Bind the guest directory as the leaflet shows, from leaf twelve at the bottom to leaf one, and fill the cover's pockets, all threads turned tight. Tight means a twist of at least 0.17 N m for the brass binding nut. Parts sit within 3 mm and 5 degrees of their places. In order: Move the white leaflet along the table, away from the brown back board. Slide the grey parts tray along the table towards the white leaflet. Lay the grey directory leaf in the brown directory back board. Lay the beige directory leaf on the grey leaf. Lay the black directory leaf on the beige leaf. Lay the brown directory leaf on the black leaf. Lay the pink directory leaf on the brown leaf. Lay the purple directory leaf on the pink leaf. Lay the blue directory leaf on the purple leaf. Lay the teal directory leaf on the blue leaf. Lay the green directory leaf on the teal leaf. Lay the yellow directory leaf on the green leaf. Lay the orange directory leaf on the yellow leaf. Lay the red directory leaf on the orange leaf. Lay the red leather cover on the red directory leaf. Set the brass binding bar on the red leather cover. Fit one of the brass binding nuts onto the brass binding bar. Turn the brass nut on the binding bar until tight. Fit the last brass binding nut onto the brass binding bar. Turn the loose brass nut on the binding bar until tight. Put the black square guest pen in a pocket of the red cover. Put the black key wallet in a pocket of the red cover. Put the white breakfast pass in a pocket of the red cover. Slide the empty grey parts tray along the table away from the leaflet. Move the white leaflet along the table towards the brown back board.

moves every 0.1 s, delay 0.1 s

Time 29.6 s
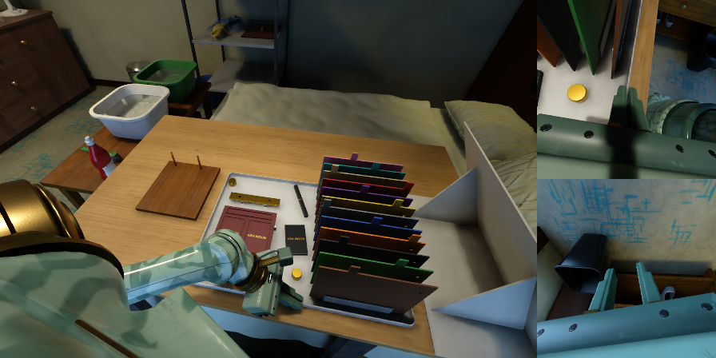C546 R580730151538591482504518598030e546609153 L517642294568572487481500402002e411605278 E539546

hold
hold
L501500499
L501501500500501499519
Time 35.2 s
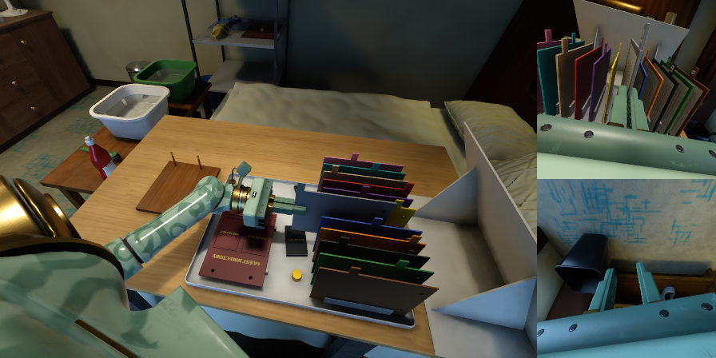C546 R580730151538591482504517598030e546609153 L515612336598501483483500402002e416606289 E539546

L437498512e469483492
L437498512500500500500e471482493
L439496512502498501500e478486490
L449491512508494506500e481489482
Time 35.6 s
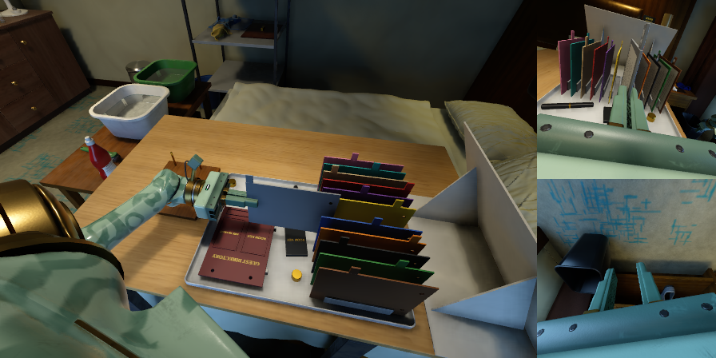C546 R580730151538591482504518598030e546609153 L488611341599502484484501401002e404598285 E539546

L460486511514489511500
L470483511517486514500
L476483510518485514500
L478484510519485514500
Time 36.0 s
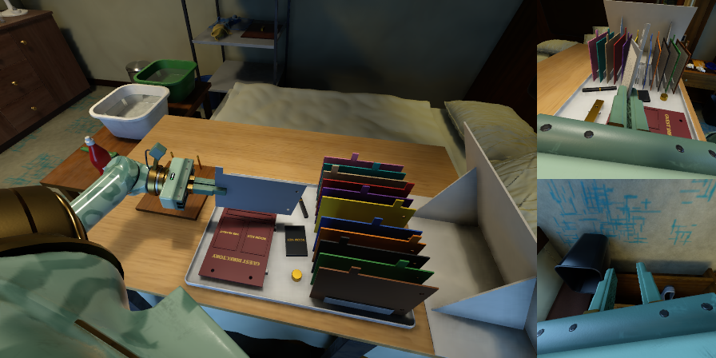C546 R580730151538591482504517598030e546609153 L474605346597523506500523403002e396593275 E539546

L478486510519485514500
L478489510519485515500
L478492510519485515500
L477495511519485514500
